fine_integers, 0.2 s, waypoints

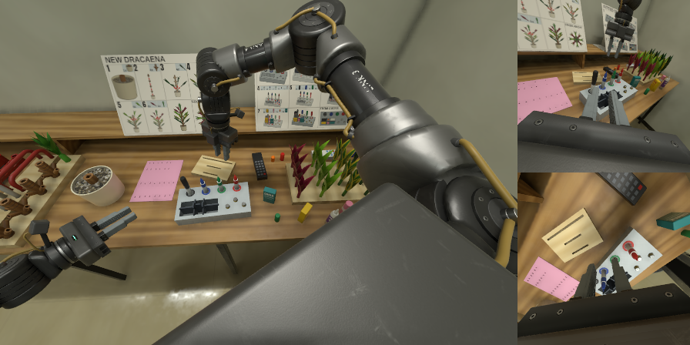R 571 -170 179, 0 8 -100, -90 -44 -3, 29. L 486 145 196, 34 -92 -21, -94 -35 0, 19. Base. Head -32 52. Camera 114 -39 658, 52 -33 -79, -53 -85 0
57074,-17030,17881,-26048,16277,702,2883,48603,14497,19559,16496,-11457,13313,1870,0,0,0,-5576,9066

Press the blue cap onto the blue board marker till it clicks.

56803,-23766,17371,-26305,15793,580,3183,48601,14458,19559,16502,-11460,13313,1870,-3,0,4,-5574,9065
